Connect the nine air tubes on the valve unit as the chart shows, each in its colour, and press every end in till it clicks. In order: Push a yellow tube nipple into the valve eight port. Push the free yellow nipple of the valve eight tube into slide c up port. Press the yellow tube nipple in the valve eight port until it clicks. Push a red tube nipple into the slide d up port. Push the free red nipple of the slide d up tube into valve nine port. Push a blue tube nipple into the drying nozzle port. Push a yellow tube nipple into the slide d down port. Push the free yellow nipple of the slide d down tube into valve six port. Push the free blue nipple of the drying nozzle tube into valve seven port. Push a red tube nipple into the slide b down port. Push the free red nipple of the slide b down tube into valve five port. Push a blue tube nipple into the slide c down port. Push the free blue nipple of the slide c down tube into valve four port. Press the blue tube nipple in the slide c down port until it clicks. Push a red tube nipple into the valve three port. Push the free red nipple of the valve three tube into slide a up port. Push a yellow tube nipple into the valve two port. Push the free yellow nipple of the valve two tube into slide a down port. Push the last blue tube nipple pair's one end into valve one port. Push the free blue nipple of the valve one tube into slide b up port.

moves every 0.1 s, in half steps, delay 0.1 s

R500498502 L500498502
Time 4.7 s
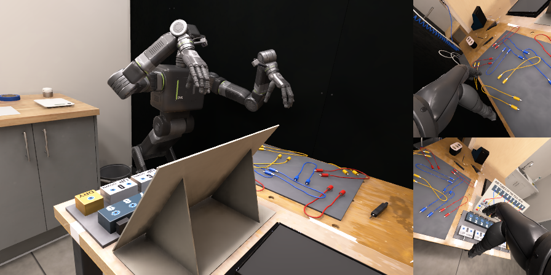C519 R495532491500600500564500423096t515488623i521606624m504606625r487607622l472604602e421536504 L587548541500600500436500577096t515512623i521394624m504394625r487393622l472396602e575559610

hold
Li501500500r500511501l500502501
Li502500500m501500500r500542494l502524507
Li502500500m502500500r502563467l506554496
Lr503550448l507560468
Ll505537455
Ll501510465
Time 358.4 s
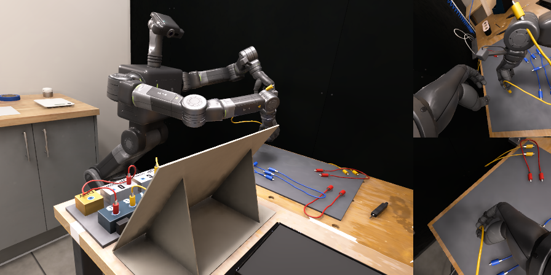C519 R573587528466572560585551487003t515536623i523552625m506555625r490543556l478542551e493552478 L570547541498600497412500547028t515474624i523432626m506432626r490460566l479461560e544523630

Rt500483503i501523504m499487481r500499502l500500501
Rt499467502i496540502m499486464r500497503l501499503
Rt500459499i494540498m501493461r500497506l501497504
Ri494528495m501501471r500499507l501498506
Rt501484497i495514496l500499505
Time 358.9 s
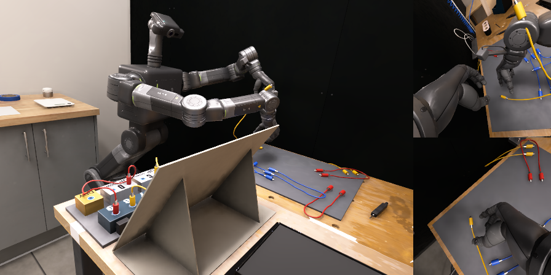C519 R573587528466572560585551487045t515506627i520591628m506540589r490540559l479540554e493552478 L570547541498600497412500547028t515474624i523432626m506432626r490460566l479461560e544523630

Rt500492498m500502495r500501503
Rr500500502l500500502
hold
R496496498
R492488486e498488486
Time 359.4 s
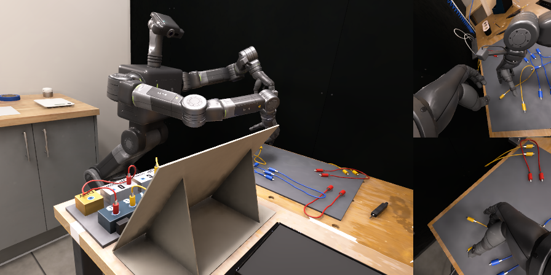C519 R573587528466572560585551487071t515488623i515605624m506543575r490540566l478539559e493552478 L570547541498600497412500547028t515474624i523432626m506432626r490460566l479461560e544523630

R486480474e492480470
R484472468e490472464
R482466470e490470468
R484466476e492476476
R488470482 L498498500
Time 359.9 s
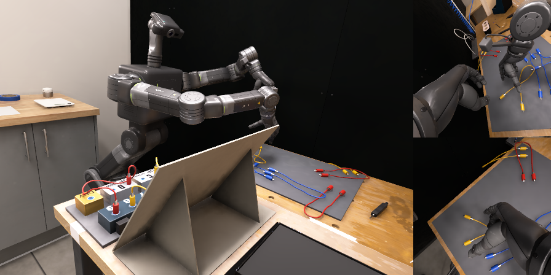C519 R570582522466572560585551487071t515488623i515605624m506543575r490540566l478539559e491547471 L570547541498600497412500547028t515474624i523432626m506432626r490460566l479461560e544523630

R492484488
hold
hold
hold
hold
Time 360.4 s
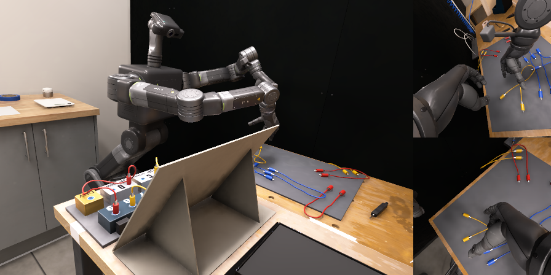C519 R569578520466572560585551487071t515488623i515605624m506543575r490540566l478539559e490545469 L570548541498600497412500547028t515474624i523432626m506432626r490460566l479461560e544523630

Ri502501500m500501511
Ri505501500m499511531
Ri507501500m499540546
Ri506501500m501559536
Rm502550517
Rm501524502
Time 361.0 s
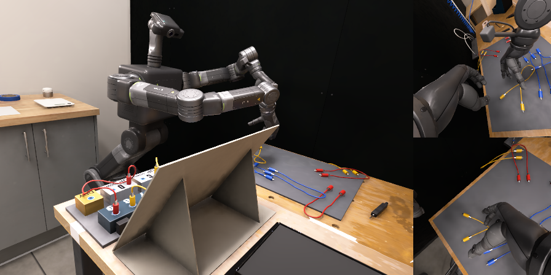C519 R569578520466572560585551487089t515488623i522604625m505580623r490540566l478539559e490545469 L570547541498600497412500547028t515474624i523432626m506432626r490460566l479461560e544523630

Rm500508499
hold
R484492486498500498500t500505501i500494501m500495500
R462484464494502494500t500511501i500488501m500488500
R439476441492502490500t500513501i500489500m500487500
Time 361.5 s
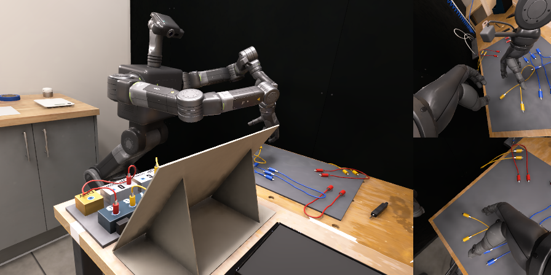C519 R568578519466573560585551487096t515489623i523603625m506604625r490540566l478539559e490545468 L570548541498600497412500547028t515474624i523432626m506432626r490460566l479461560e544523630

R425470425490502486500t500513500i500493499m500488500
R419466419488502486500t500512500i500493499m500488500e427490407
R417466419486502486500t500513500i500489500m500488500e423484415
R419468421486502488500t500513500i500489500m500488500e419486425
R419468421488502486500t500511500i500488500m500488500e417490433
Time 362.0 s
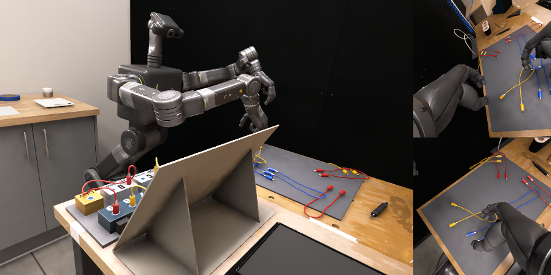C519 R551572501476582553590539480060t515510624i523586625m506583625r490540566l478539559e472544445 L570547541498600497412500547028t515474624i523432626m506432626r490460566l479461560e544523630

R419466419488500486500t500510500i500488500m500489500e409490437
R419468419488500488500t500508500i500490500m500495500
R419468419488502488500t500502500m500497500
R417468421486502486500t500503500
R419468421486502486500t500503499i500498499m500497499
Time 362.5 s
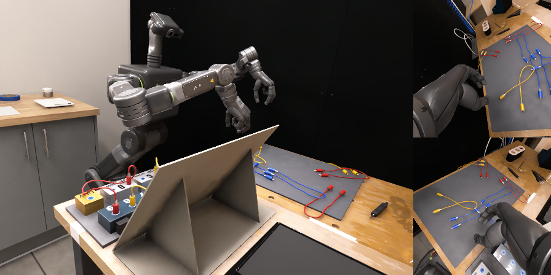C519 R531564480488589543593525474031t515524624i523569626m506570625r490540566l478539559e449542429 L570547541498600497412500547028t515474624i523432626m506432626r490460566l479461560e544523630

R419468421486502488500t500501500i500499500m500499500
R419470421488502488500t500502500i500498500m500499500
R419468423488502486500t500506499i500497500m500497500r500500498l500500498e388488487
R425472429488502488500t499500500i500501500m500501500r500500501l501500500
R433474437488502490500t500498500r500500501
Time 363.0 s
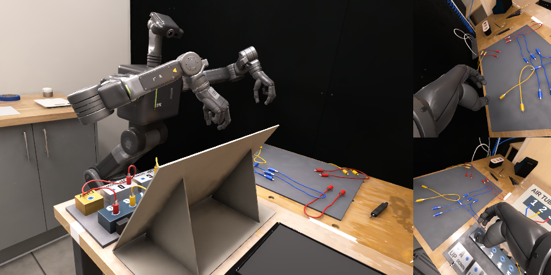C519 R511557459500595532595510470024t515527624i523566625m506567625r490540565l478539559e421541422 L570547541498600497412500547028t515474624i523432626m506432626r490460566l479461560e544523630

R445480447492500492500l500500501
R458482458494500492500
R472488472496500494500
R486492488
hold
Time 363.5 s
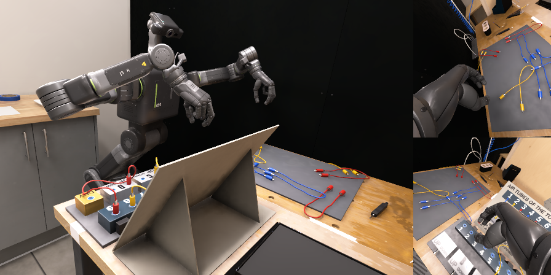C519 R499552446508596525595500469028t515525624i523568625m506569625r490540566l478539559e402540423 L570547541499600497412500547028t515474624i523432626m506432626r490460566l479461560e544523630

hold
hold
hold
hold
R500498504
hold
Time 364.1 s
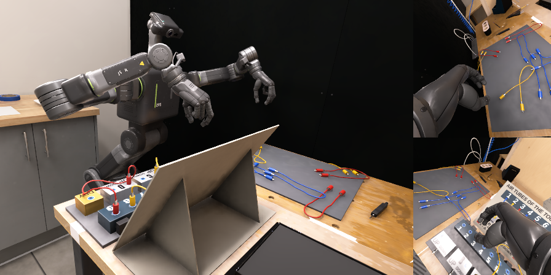C519 R498552446508596525595500469028t515525624i523569625m506569625r490540566l478539559e402540424 L570547541499600497412500547028t515474624i523432626m506432626r490460566l479461560e544523630

R500498504
hold
hold
L504530506502496500500
L512562510502490500500
L518590512502486500500e502530510
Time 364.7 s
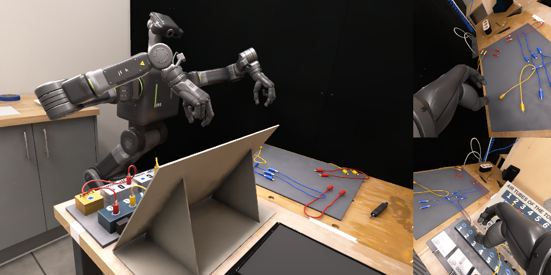C519 R498552446508596525595500469028t515525624i523569625m506569625r490540566l478539559e402540424 L571551541499600498411500545028t515474624i523432626m506432626r490460566l479461560e544524630

L520598512502486498500e502532508
L518606514502484498500e502536510
L518602514502484498500
L516590512502486498500
L514578510502488498500
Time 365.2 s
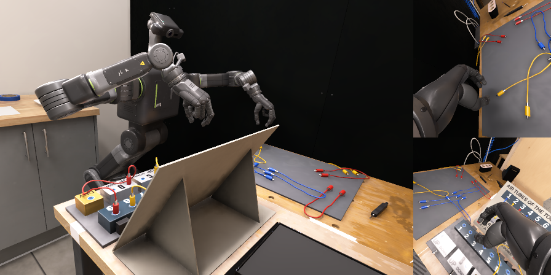C519 R498552446508596525595500469028t515525624i523569625m506569625r490540566l478539559e402540423 L576577544500600499406500533028t515474624i523432626m506432626r490460566l479461560e545532632

L510562508500490500500
L508546506500494500500
L504524506
L500508504
hold
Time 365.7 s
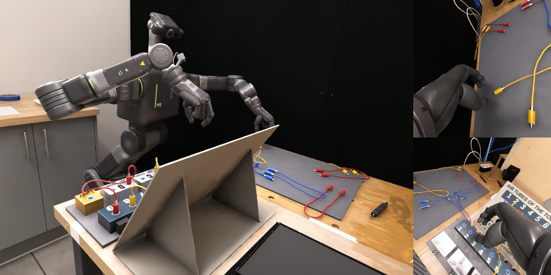C519 R499552446508596525595500469028t515525624i523569625m506569625r490540566l478539559e402540423 L578590546500600500404500527028t515474624i523432626m506432626r490460566l479461560e546539632

hold
hold
hold
L502496502
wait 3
L496520490
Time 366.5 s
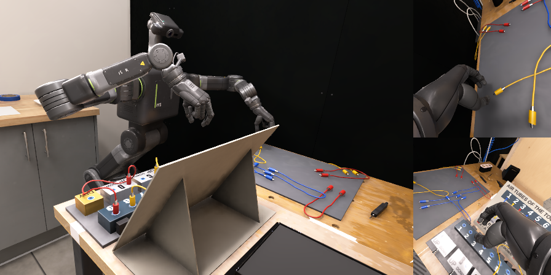C519 R498552446508596525595500469028t515525624i523569625m506569625r490540566l478539559e402540423 L579589546500600500404500527028t515474624i523432626m506432626r490460566l479461560e546539632

L492542478
L490556476e510518472
L494552482
L496546492
L498536498
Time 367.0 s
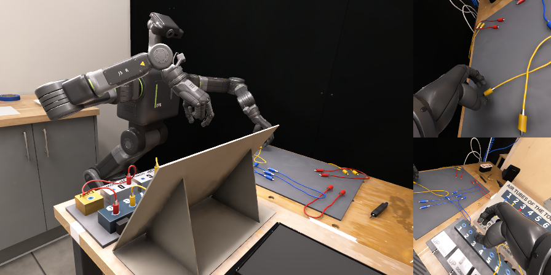C519 R498552446508596525595500469028t515525624i523569625m506569625r490540566l478539559e402540423 L577601541500600500404500527028t515474624i523432626m506432626r490460566l479461560e547543627

L498520502
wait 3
L500500502
hold
Li501500499
L498502502t500498501i500504500m500503500
Lt500496500i500505500m500505500
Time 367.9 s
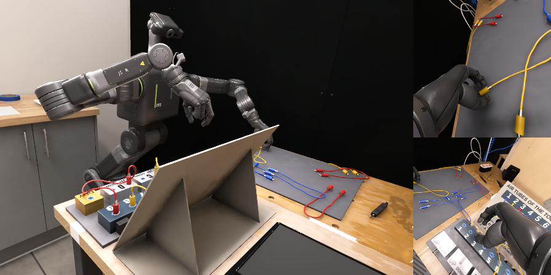C519 R498552446508596525595500469028t515525624i523569625m506569625r490540566l478539559e402540423 L577604541500600500404500527028t515474624i524432625m506432625r490460566l479461560e547545627

Lt500495500m500505500
L500502502t500494500i500506500m500506500
L502500502i500505500m500505500
Lt500493500i500506500m500506500
Lt500493500i500504500
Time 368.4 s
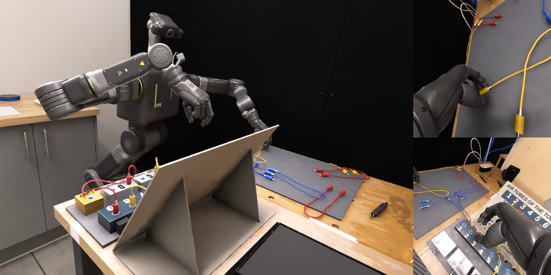C519 R498552446508596525595500469028t515525624i523569625m506569625r490540566l478539559e402540423 L577604541500600500404500528016t515470625i524440626m506439626r490460566l479461560e547545627

Lt500497499i500501499m500501499
Lt500492497i499503498m500502498r500500499l500500499
Lt501488496i499505498m500504498r500500497l501500497
L500500502t501486496i499506499m500506498
Li499506498r500500497l501499497
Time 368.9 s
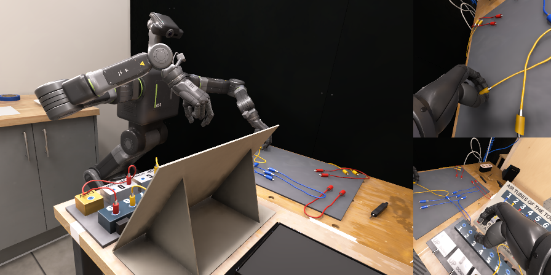C519 R498552446508596525595500469028t515525624i523569625m506569625r490540566l478539559e402540423 L577604541500600500404500527010t515467624i523442625m507442625r490460565l479461558e547545627

Lt501487496i499507498m499506497r500500497l501500497
Lm499507497l500500498
Lr500500497l500500498
hold
Rt500497500i500503500m500503500 L500480500r500499497l500499498
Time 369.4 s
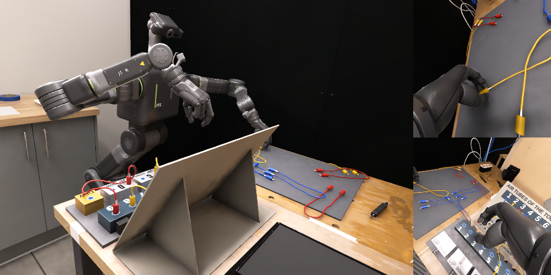C519 R498552446508596525595500469028t515525624i523569625m506569625r490540566l478539559e402540423 L577604541500600500404500527009t515467624i524443625m506443625r490460560l479461554e547545627

L500448500
L502414492502506496500
L504396480508516492500r500499498l500499499e504448486
L506388466512524490500
L508388460514528488500
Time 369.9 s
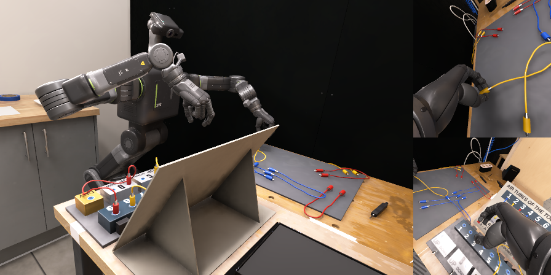C519 R499552446508596525595500469034t515523624i523571625m506572625r490540566l478539559e402540423 L578587538504600503406502534009t515467624i524443625m506443625r490458557l478459552e548539626

L508390458514532488500r499499499l500499499
L510390458514532486500
L510390458514532486500e500444460
L510392458514532486500e495444456
L510390458514532486500e493446454
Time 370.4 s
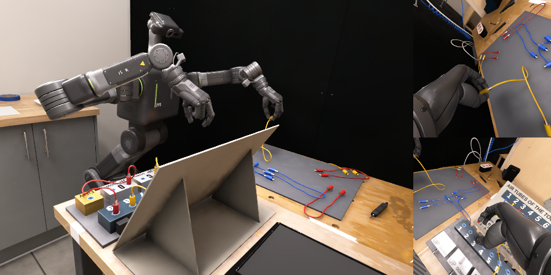C519 R499552446508596525595500469034t515523624i523571625m506572625r490540566l478539559e402540424 L581560527517598513420506559009t515467624i524443625m506443625r490457556l478458551e549526615

L508394458514532486500e491452454
L510392458514532484500e487448452
L510394460514532484500e485452450
L510390460514532486500e481450446
L508394462514532486500e477450446
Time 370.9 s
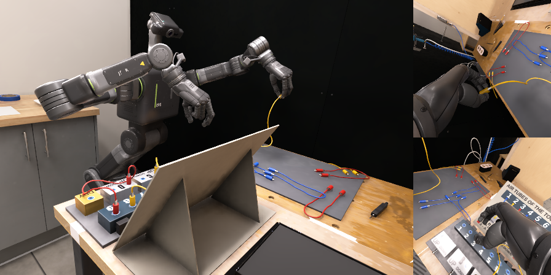C519 R498552446508596525595500469034t515523624i523571625m506572625r490540566l478539559e402540424 L584532516534592518440506580009t515467624i524443625m506443625r490457556l478458551e546512603

R500498504 L508392464512530486500
L508394468512528488500
L506400474510524490500
L504412480508518492500
L504420488506512494500
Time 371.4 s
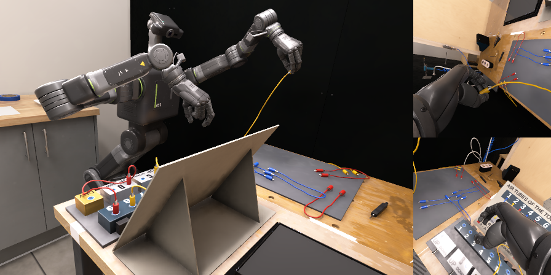C519 R499552446508596525595500469034t515523624i523571625m506572625r490540566l478539559e402540423 L587506507547586518462501592009t515467624i524443625m506443625r490457556l478458551e539501589

L502430496502506496500
L500438502
L498446504500500498500
L498454504
L498460502
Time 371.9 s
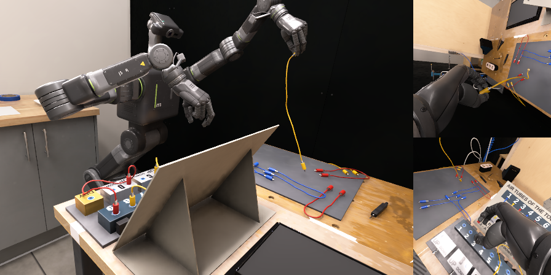C519 R499552446508596525595500469034t515523624i523571625m506572625r490540566l478539559e402540423 L587490505550585518466500594009t515467624i524443626m506443625r490457556l478458551e531493578

L498478506
L496506514
L496530526e537514558
L494544534e541520572
R514500514496496500500 L492544540
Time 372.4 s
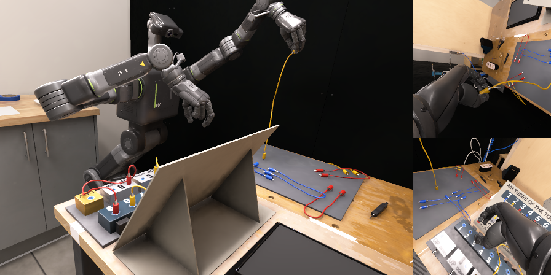C519 R499552446508596525595500469034t515523624i523571625m506572625r490540566l478539559e402540423 L587490508550584518465500594009t515467624i524443625m506443625r490457556l478458551e530492579

R536506532490490500500 L489540544
R563512549486484500500 L489530550
R581516561482480500500 L491526556
R587516567482478500500e612496505 L493522558
R589516569480476500500e610494511 L489520558
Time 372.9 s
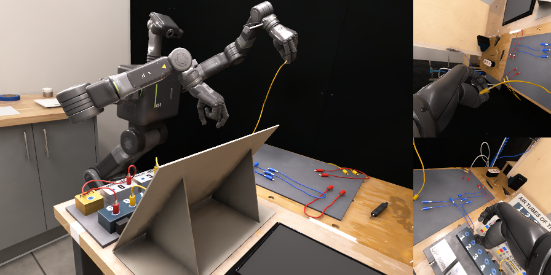C519 R512556455505599516598498480034t515523624i523571625m506572625r490540566l478539559e417541422 L585500520550584518465500594009t515467624i524443625m506443625r490457556l478458551e538497597

R587518569480478500500e610494519 L487516560
R587522569482478500500e610502527 L489514560
R587522569482480498500e604500533 L489512558
R583526567484480498500e596500539 L489512556
R581528567484482498500e591502543 L489510554
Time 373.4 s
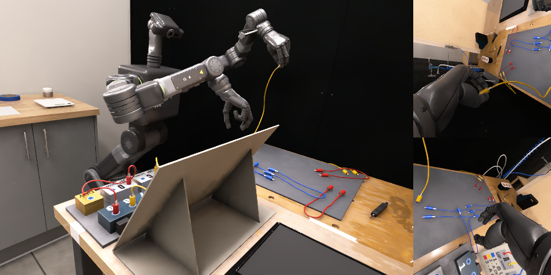C519 R535561472503600501600497500034t515523624i523571625m506572625r490540566l478539559e445540428 L582504534550584518466501594009t515467624i524443625m506443625r490457556l478458551e540502612

R581530569486482498500e591504551 L489506552
R579534569486484498500e585506555 L489504546
R579536569488484498500e581506559 L490502542
R575538567488486498500 L490500538
R575538565488486498500 L490500534
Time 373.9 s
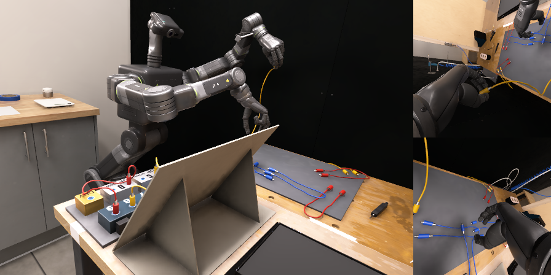C519 R556570489503599489599499516034t515523624i523571625m506572625r490540566l478539559e468540441 L580506546550585518465500594009t515467624i524443625m506443625r490457556l478458551e540505624

R569534561490486498500 L490498530t502487496i498507497m500505498r500499500
R561530553492488498500 L492500526
R549524543492492498500 L492500520
R538518534494494498500
R524510522496494498500
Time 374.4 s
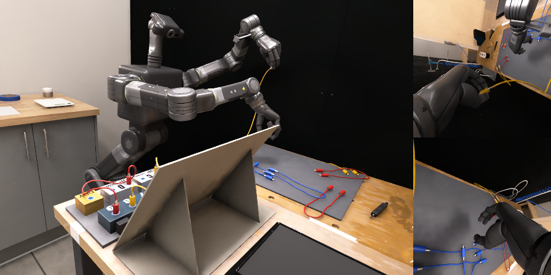C519 R573578503505598480597501526034t515523624i523571625m506572625r490540566l478539559e484542457 L579507553550585518466500594009t515467624i523443625m507443625r490457556l478458551e539508630

R510506508
hold
hold
hold
hold
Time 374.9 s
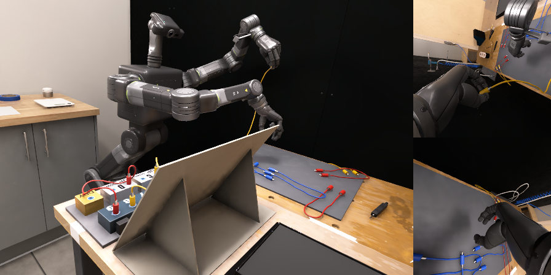C519 R575580505506598479596500528034t515523624i523571625m506572625r490540566l478539559e486543461 L579507553550585518465500594009t515467624i523443625m507443625r490457556l478458551e539508630

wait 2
R496496498 L496498498
hold
R496496498
L496496498
hold
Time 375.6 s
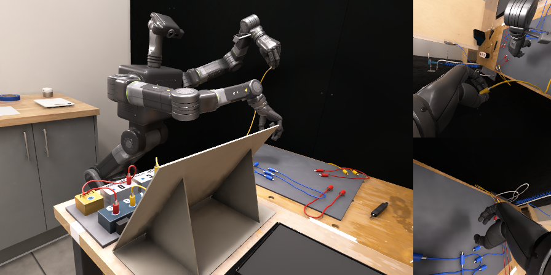C519 R575580505506598479596500528034t515523624i523571625m506572625r490540566l478539559e486543461 L579507553550585518465500594009t515467624i523443625m507443625r490457556l478458551e539508631

R494498500500502502500
R484504506504510506500
R474508516508520510500
R464512522510528516500e506496512
R460514526510532518500e508496516
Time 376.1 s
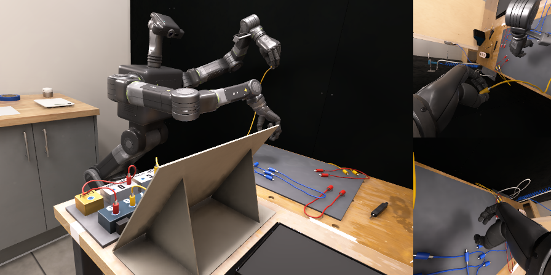C519 R572581506501598482598503521034t515523624i523571625m506572625r490540566l478539559e486543461 L579507553550585518465500594009t515467624i523443625m507443625r490457556l478458551e539508630

R456514527510534520500e508498516
R456516527510534520500
R458514524512534520500
R458516524512532520500
R456518527512532520500
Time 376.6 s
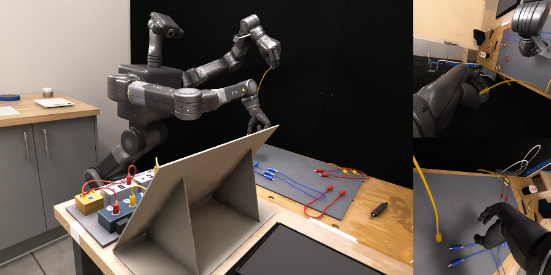C519 R562585514481598494598519493034t515523624i523571625m506572625r490540566l478539559e488543465 L579507553550585518465500594009t515467624i523443625m507443625r490457556l478458551e539508630

R454520529510532518500
R458524528508530516500
R464526528508524514500 Lm499506497
R476530530506514510500
R486532526
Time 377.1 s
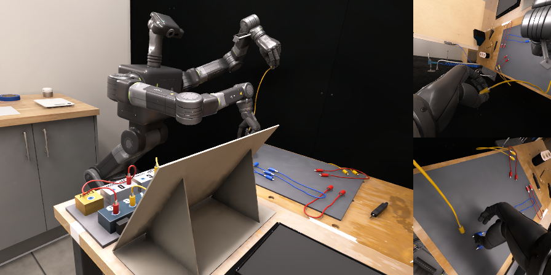C519 R551591521467594510589535471034t515523624i523571625m506572625r490540566l478539559e489548467 L579507553550585518465500594009t515467624i523443625m507443625r490457556l478458551e539507630

R492520516
R494508506500500500500
hold
R498498498
hold
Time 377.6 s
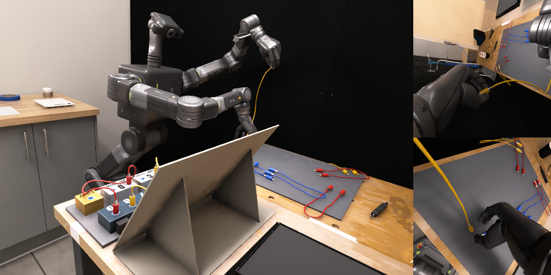C519 R549596525465593512588537469034t515523624i523571625m506572625r490540566l478539559e490551469 L579507553550585518465500594009t515467625i523443625m506443625r490457556l478458551e539507630

hold
R498500504492506496500t500502500i500498500m500498500e506488510
R496502510482514494500t500504500m500499500r500500499
R494504516476518492500t500501500m500499500r499500500e518468534
R494506518474522492500t500503500i500498500m500499500r500500499e521464544
R494506516472522490500t500507499i500496499m500496499r500500498l501501498e521470550
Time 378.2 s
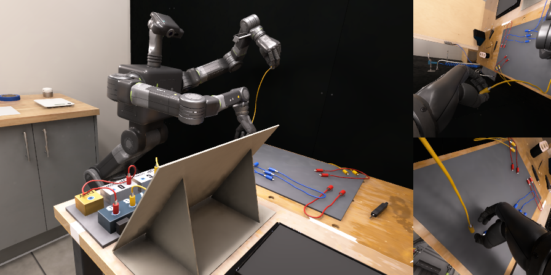C519 R549597527469595505586531459030t515525624i523570625m506571625r490540566l478539559e492548473 L579507553550585518465500594009t515467625i523443625m506443625r490457556l478458551e539508630

R494506516472522490500t500499500i501500500m500499500r501500500l501500500
R494508514474518492500i500501500r500500501l500500501
R496510512478516494500
R494520508486510496500i500501500e506518534
R494524504492506498500
